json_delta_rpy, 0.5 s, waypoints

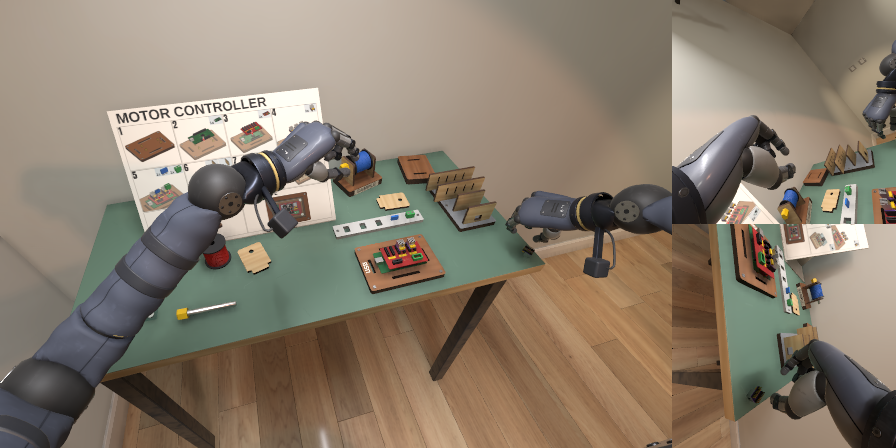R 485 -518 56, 30 -33 -89, 73 68 -1, 18, tips 14 24 125, 15 70 126, 7 43 74, -10 40 66, -22 39 60. L 563 -145 242, 35 -68 -65, -29 57 -76, 5, tips 15 -32 124, 15 -62 126, 6 -44 74, -10 -40 66, -21 -39 60. Base. Head -14 46. Camera 128 -19 559, 68 -16 -71, -23 -97 0

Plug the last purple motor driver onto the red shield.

{"right": {"position": {"x": -18.9, "y": 7.9, "z": -6.2}, "rotation": {"roll": -25.1, "pitch": -20.2, "yaw": -0.6}, "thumb": {"thumb_x": 0.1, "thumb_y": 0.0, "thumb_z": 0.0}, "index": {"index_x": -0.1, "index_y": 0.1, "index_z": 0.0}, "middle": {"middle_x": 0.0, "middle_y": 0.0, "middle_z": 0.1}, "ring": {"ring_x": 0.0, "ring_y": -0.1, "ring_z": 0.0}, "little": {"little_x": 0.7, "little_y": 0.1, "little_z": -0.5}}, "left": {"position": {"x": 0.2, "y": -0.6, "z": -0.2}, "grip": 0.06, "thumb": {"thumb_x": -0.1, "thumb_y": 0.1, "thumb_z": 0.0}, "index": {"index_x": -0.1, "index_y": 0.2, "index_z": -0.1}, "middle": {"middle_x": -0.1, "middle_y": 0.8, "middle_z": -0.1}, "ring": {"ring_x": 0.0, "ring_y": 0.0, "ring_z": 0.2}, "little": {"little_x": 0.2, "little_y": -0.1, "little_z": 0.1}}}
